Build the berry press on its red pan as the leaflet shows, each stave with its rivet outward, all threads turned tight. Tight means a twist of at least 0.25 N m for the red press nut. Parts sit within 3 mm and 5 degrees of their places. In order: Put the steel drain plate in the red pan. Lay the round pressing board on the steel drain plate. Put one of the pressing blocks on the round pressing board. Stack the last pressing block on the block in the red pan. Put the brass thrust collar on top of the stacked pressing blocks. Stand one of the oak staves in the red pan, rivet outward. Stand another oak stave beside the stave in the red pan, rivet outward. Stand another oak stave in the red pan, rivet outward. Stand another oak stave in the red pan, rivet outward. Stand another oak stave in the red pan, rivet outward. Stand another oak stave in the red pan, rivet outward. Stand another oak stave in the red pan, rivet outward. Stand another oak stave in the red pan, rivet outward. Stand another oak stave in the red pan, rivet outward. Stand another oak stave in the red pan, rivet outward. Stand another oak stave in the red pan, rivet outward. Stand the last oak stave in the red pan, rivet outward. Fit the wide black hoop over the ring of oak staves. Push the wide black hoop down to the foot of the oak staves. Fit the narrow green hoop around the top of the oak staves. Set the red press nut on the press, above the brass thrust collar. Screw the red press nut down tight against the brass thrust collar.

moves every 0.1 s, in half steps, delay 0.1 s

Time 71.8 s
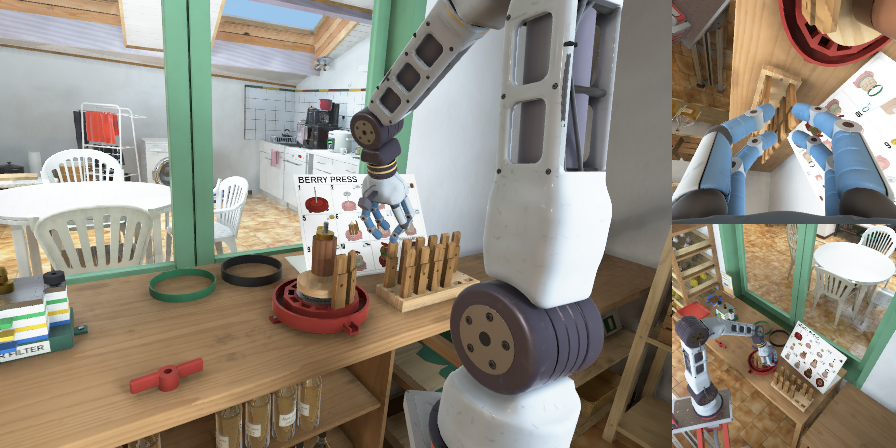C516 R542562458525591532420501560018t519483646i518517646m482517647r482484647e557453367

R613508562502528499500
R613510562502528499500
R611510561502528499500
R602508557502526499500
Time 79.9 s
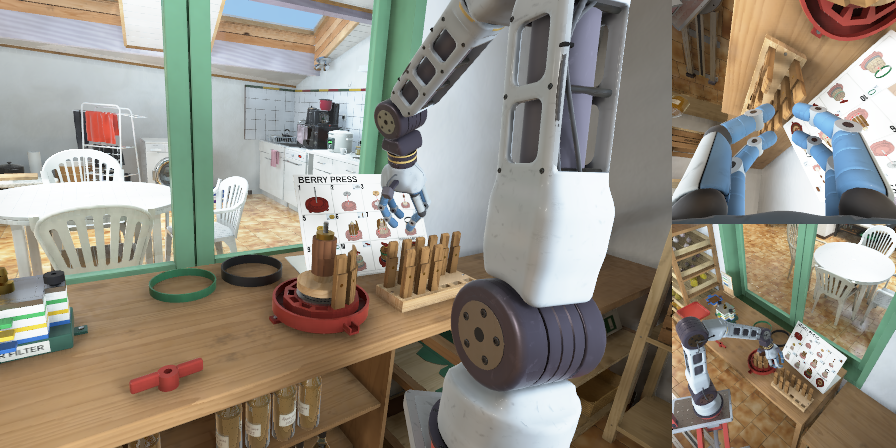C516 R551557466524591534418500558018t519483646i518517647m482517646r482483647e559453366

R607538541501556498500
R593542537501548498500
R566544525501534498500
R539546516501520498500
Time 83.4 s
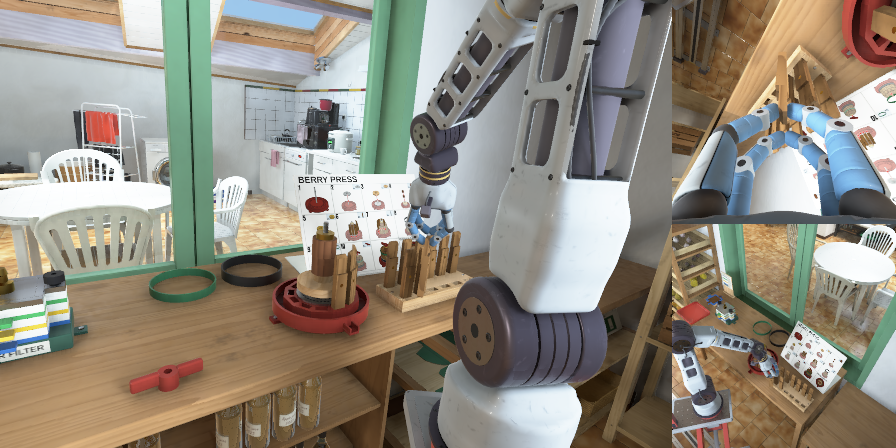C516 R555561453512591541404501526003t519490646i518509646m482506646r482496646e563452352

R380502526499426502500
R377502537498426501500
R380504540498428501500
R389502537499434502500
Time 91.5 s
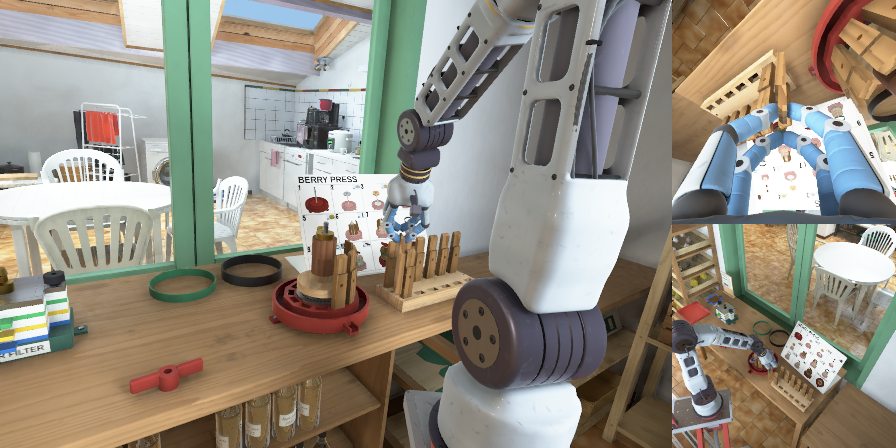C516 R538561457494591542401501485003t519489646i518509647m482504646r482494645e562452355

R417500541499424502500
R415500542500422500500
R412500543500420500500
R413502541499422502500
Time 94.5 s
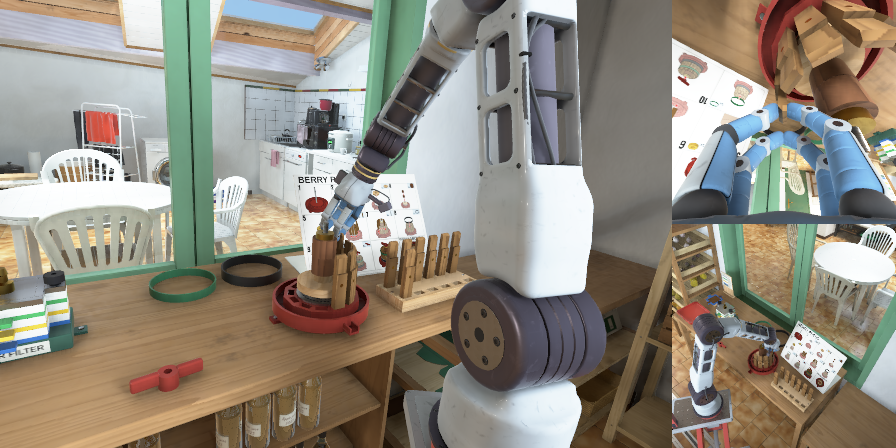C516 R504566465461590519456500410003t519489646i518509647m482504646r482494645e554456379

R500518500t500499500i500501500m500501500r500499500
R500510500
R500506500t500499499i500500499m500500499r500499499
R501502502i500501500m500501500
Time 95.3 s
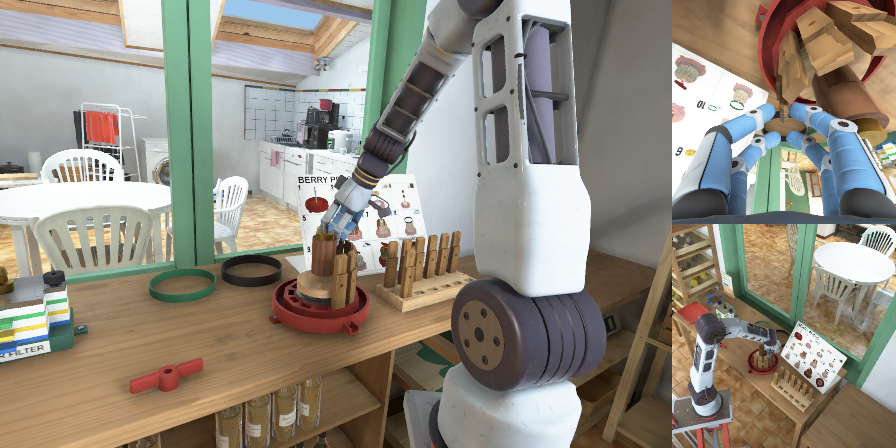C516 R504569466462590519455500411017t519481646i518514646m482513646r482486646e553456381

R512464495500534500500t500502501i500504501m500503501
R521470493500558500500i500503501
R523480494500568500500t500501500i500500501
R520488495500566500500i500499500r500499500
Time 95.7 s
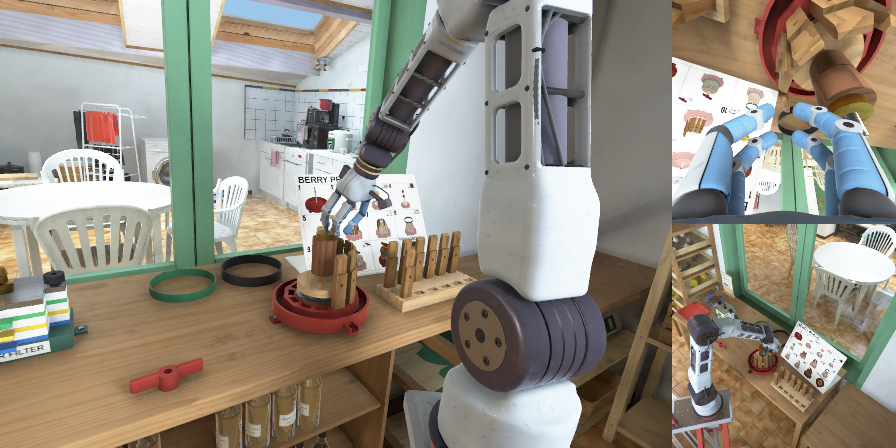C516 R507563465468590529433500426019t519483647i518518647m482517647r482484646e555455374

R518494497500564500500
R518494495500562500500
R518496497500562500500
R520492497500562500500
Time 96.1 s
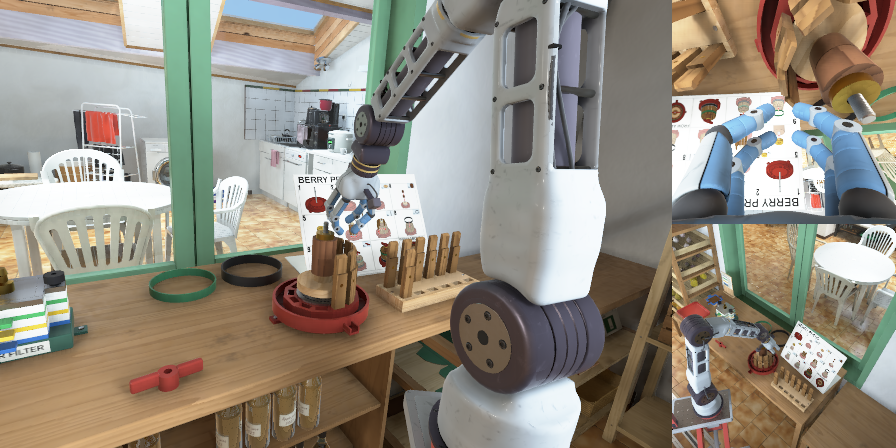C516 R512561464486590540406500467018t519483647i518517647m482517647r482483646e556453367

R521492498500566500500
R524492497500572500500
R524494497500578500500
R526492497500586500500
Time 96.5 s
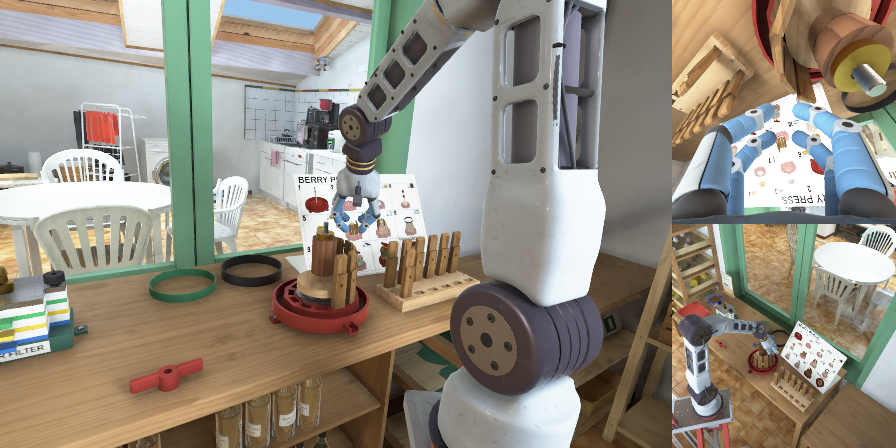C516 R517560464503590542400500508018t519483647i518517647m482517647r482483646e555453367

R528492498500590500500
R530492498500592500500
R530492498500594500500
R530492498500594500500
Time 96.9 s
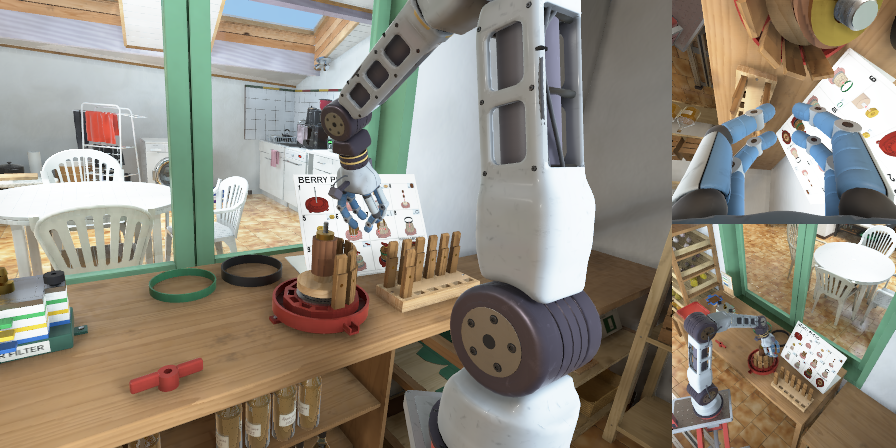C516 R524558463530591530430500571018t519483647i518517647m482517647r482483646e549455374

R530494498500592500500
R529494500500592500500
R529498500500592500500
R527500500500592500500
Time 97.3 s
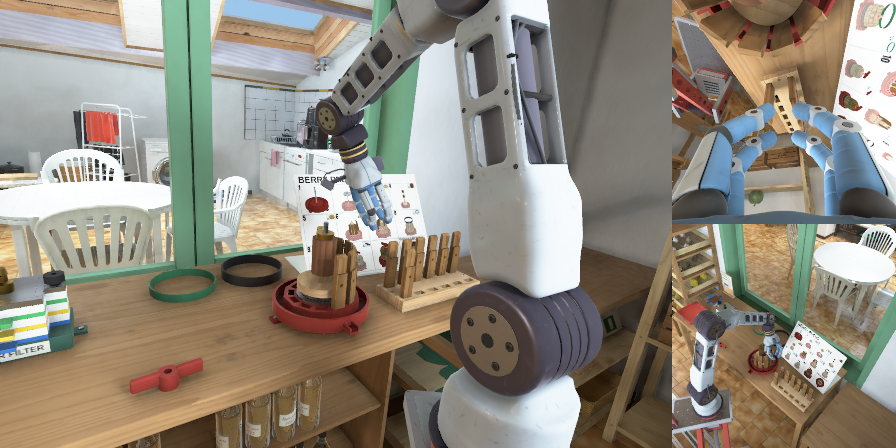C516 R530557462542591505488500599018t519483647i518517647m482517647r482483646e545458384

R527504500500592500500
R525508501500592500500
R523510498500592500500
R521512498500592500500
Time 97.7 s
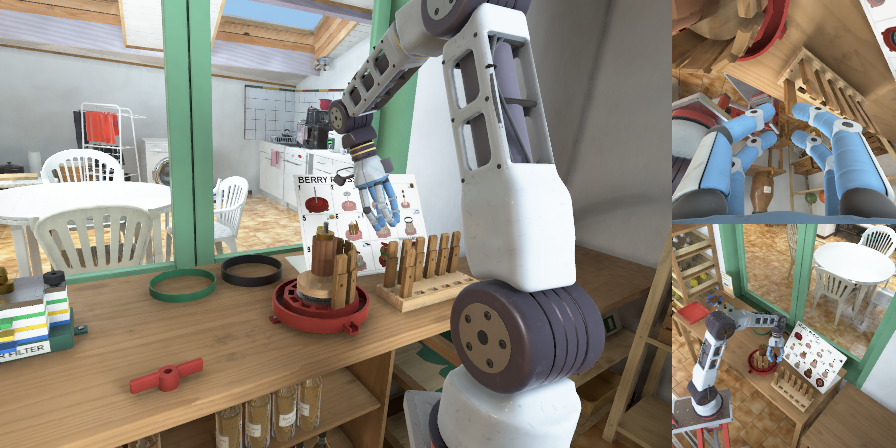C516 R535558461536591479550500586018t519483647i518517647m482517647r482483646e546462394

R521512498500592500500
R523514498500590500500
R524514497500590500500
R524514497500592500500
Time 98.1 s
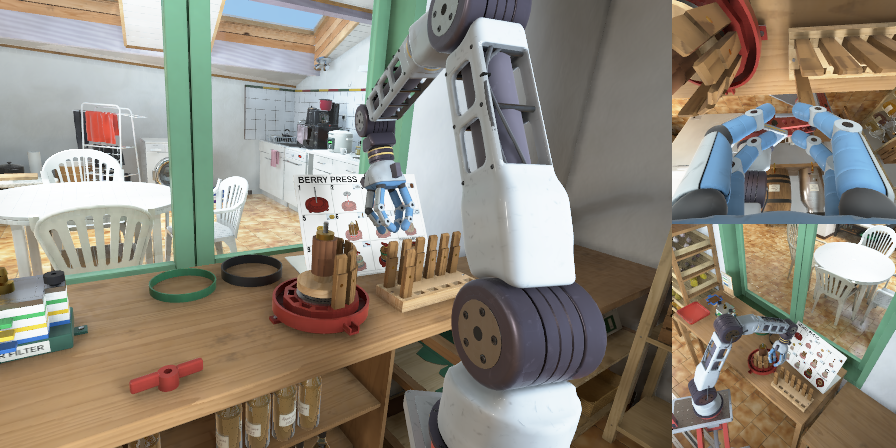C516 R539561460516591461592500539018t519483647i518517647m482517647r482483646e551465401

R522514496500592500500
R523514494500592500500
R523514494500592500500
R525512493500592500500
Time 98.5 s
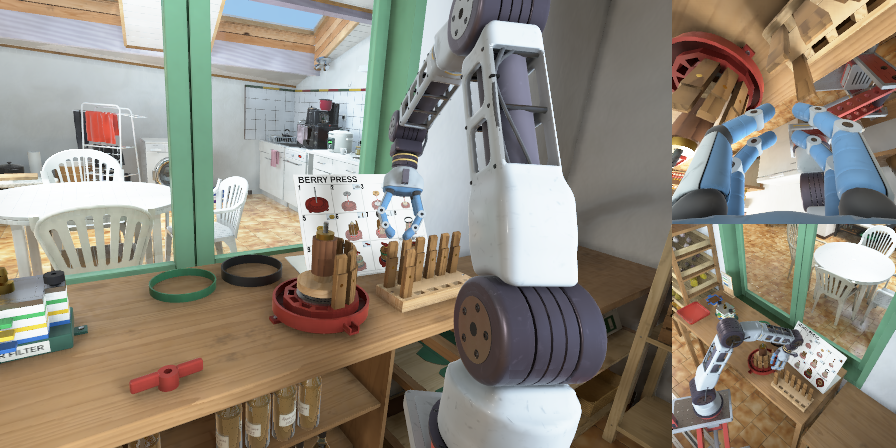C516 R543564459489591459597500474018t519483647i518517647m482517647r482483646e558464401

R523512492500588500500
R521512492500584500500
R516512494500572500500
R512508495500550500500
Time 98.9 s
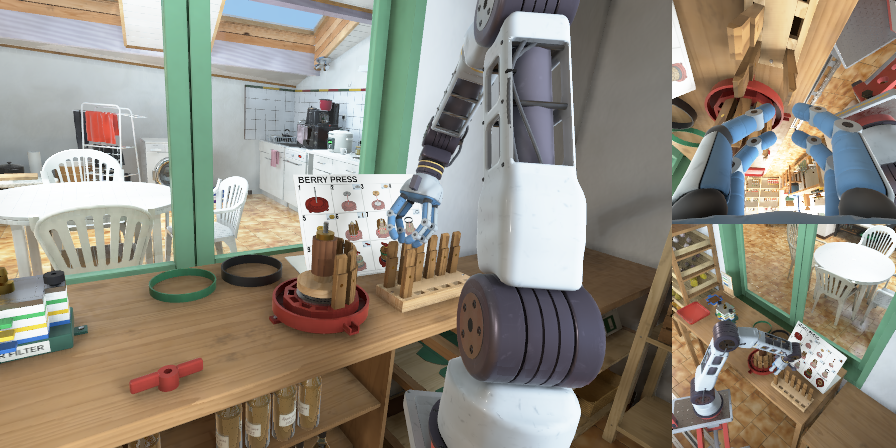C516 R547566458468590472566500425018t519483647i518517647m482517647r482483646e564461394

R507504498500528500500
R502502499500514500500
hold
R500500500
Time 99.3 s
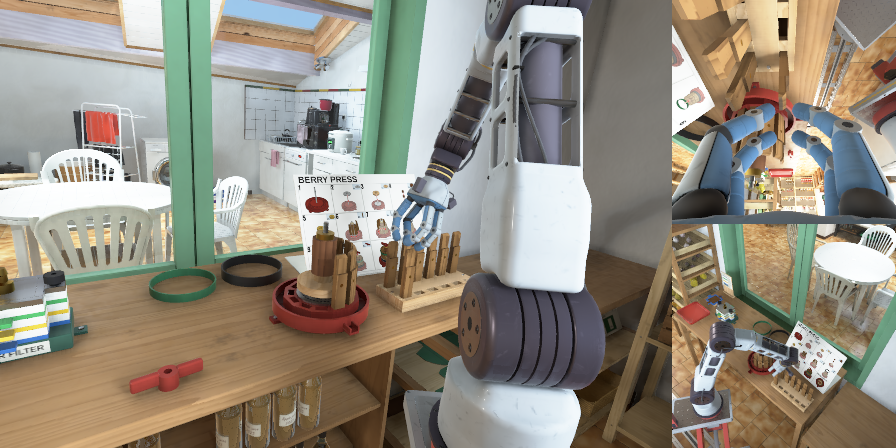C516 R548567458464590476555500416018t519483647i518517647m482517647r482483646e565460392

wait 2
R496512499502500499500
R494522498
R494528498
R498524499
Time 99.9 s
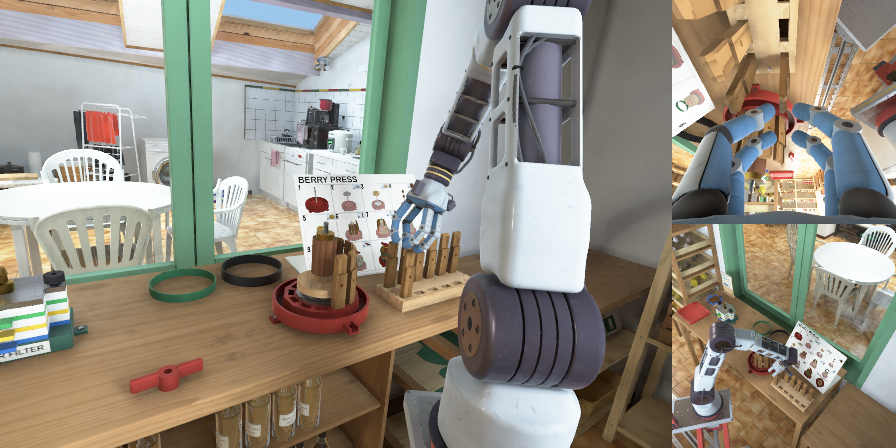C516 R547569457465591477555501416018t519483647i518517647m482517647r482483646e565460393

R500516500
hold
hold
hold
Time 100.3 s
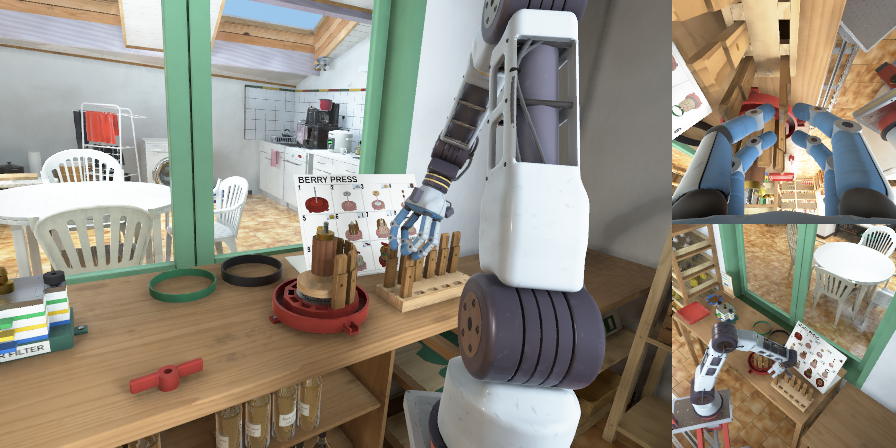C516 R547572458465591477555501416018t519483647i518517647m482517647r482483646e565461394

Rt500503500i500496500m500496500r500503500
R500502500t500505500i500495500m500495500r500504500
Ri500495500m500494500r500504500
Rt500505500i500495500m500494500r500504500
Rt500505500i500495500m500494500r500504500
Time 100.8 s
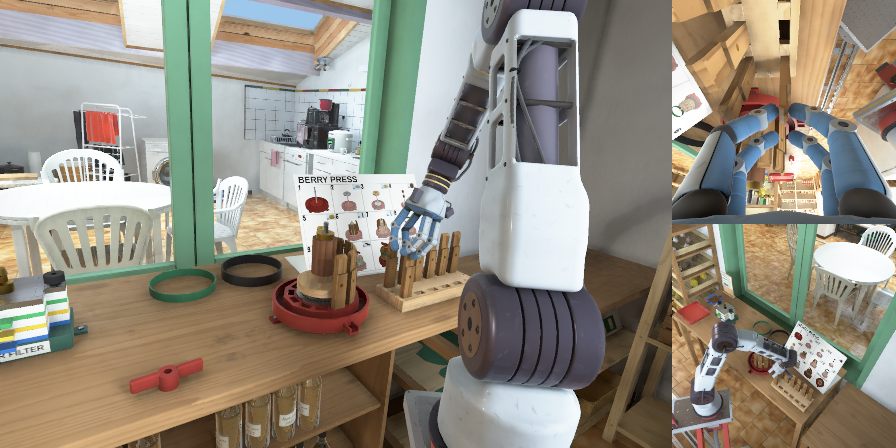C516 R547572458465591477555501416008t519488647i518512647m482511647r482487646e565461395

Rt500505500i500495500m500494500r500504500
Rt500499500i500500499m500495500r500505501
Ri500500499r500505500
Rr500505500
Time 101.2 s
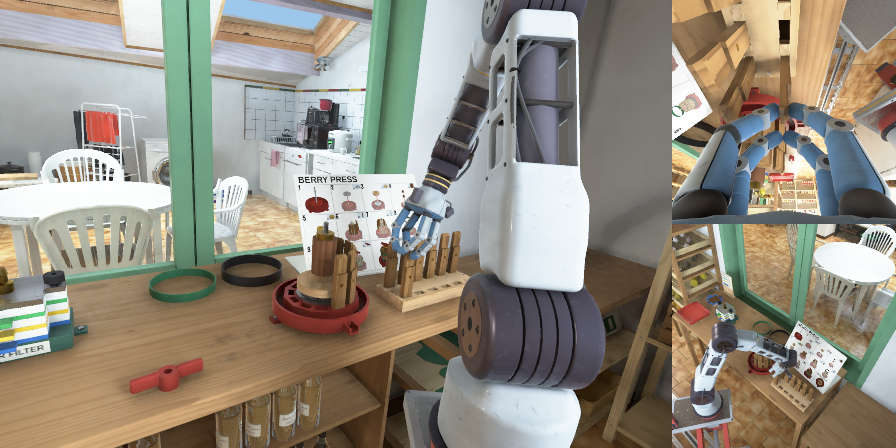C516 R547572458465591477555501416007t519488647i518512647m482506647r482491647e565461395

R500498500t500506498i500493498m500494497r500505497
R498484499t500511496i500486495m500487493r500511494
R493466494500496500500t500515494i500480491m500481489r500517490
R474450474500484500500i500480491m500481490
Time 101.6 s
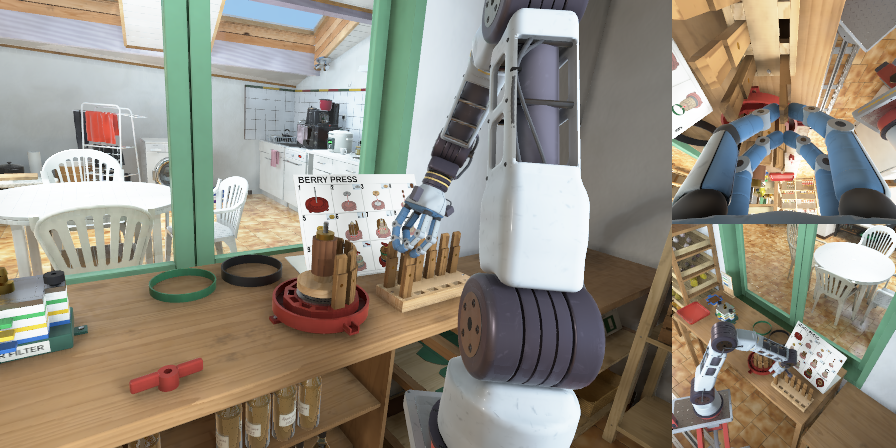C516 R546569457465591477556501417004t519491647i518511647m482504646r482493646e565460393

R453444453500468500500
R429460429500452500500
R414482417498442499500
R406498408498436499500
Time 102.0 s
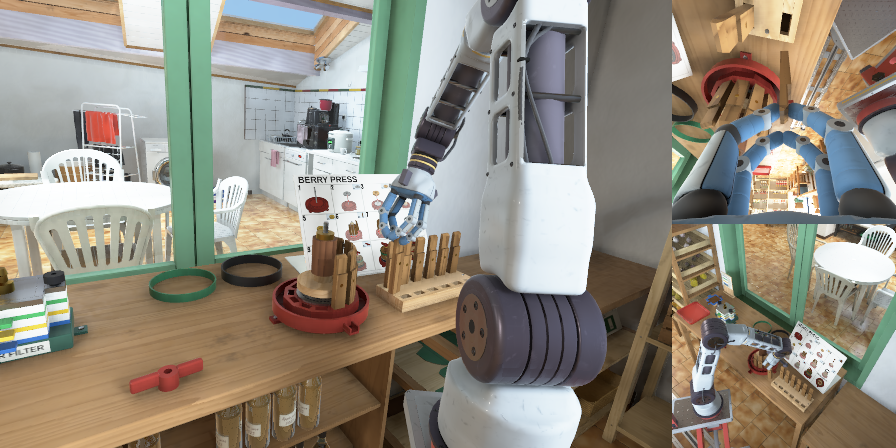C516 R536562446472591470574501433003t519491647i518510647m482504646r482493646e561457385

R406500406500436500500
R406500406499436502500
R403500411498434501500
R390500433498430499500
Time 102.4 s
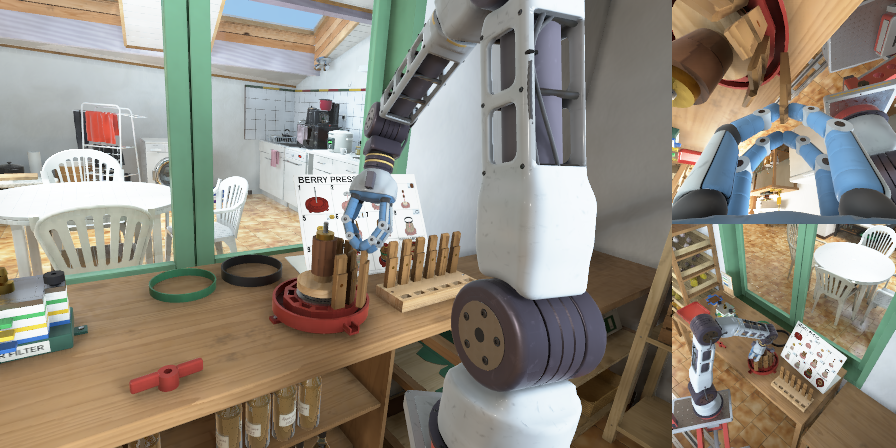C516 R515561425491591460598500479003t519491647i518510647m482504646r482493646e553455376

R379500457500428500500
R376500495499426502500
R380500528498426501500
R392502564498428501500
